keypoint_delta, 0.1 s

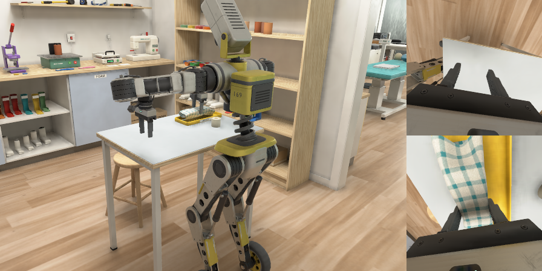R -22 597 2094, -4 100 4, 67 5 -74, 58. L -252 541 1495, 0 100 0, -65 0 76, 60. Base. Camera 651, 1 34 94, 100 -3 0

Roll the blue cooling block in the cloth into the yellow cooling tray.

R505518494513504486501497499 L500500500 B500500500
